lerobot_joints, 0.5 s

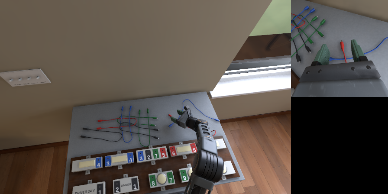R joints 30 39 95 83 55 54, 619 -143 56, 70 53 -47, 60 -80 -1, 61. Torso joints 405. Base. Camera 190 156 1003, 54 -11 -84, -16 -99 2
{"j1.pos": 29.7, "j2.pos": 39.4, "j3.pos": 95.2, "j4.pos": 83.3, "j5.pos": 54.8, "j6.pos": 54.1, "grip.pos": 65, "t1.pos": 404.6, "forward.pos": 0.0, "left.pos": 0.0, "turn_left.pos": 0.0}

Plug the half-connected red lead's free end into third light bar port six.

{"j1.pos": 27.5, "j2.pos": 47.0, "j3.pos": 89.3, "j4.pos": 84.9, "j5.pos": 54.7, "j6.pos": 51.5, "grip.pos": 24, "t1.pos": 404.7, "forward.pos": 0.0, "left.pos": 0.0, "turn_left.pos": 0.0}
